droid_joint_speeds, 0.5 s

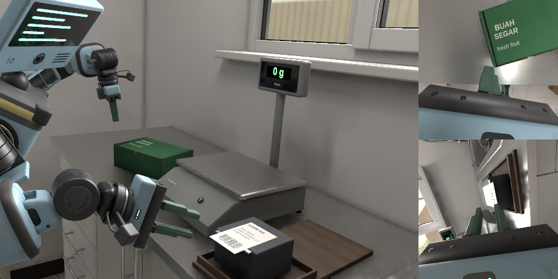R joints 148 123 -103 125 -103 41 -89, 419 -569 137, 93 -3 -37, -37 -9 -92, 26. L joints 153 50 -97 120 -71 93 -110, 430 211 172, 17 0 -98, 0 -100 0, 0. Torso joints 381. Base. Camera 180 -1171 464, 40 88 -25, 92 -40 5

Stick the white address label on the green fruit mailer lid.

[-0.01, -0.05, -0.09, -0.04, -0.08, -0.09, 0.05, 0.76, 0.00, 0.00, 0.00, 0.00, 0.00, 0.00, 0.00, 1.00, 0.000, 0.000, 0.000, 0.000]
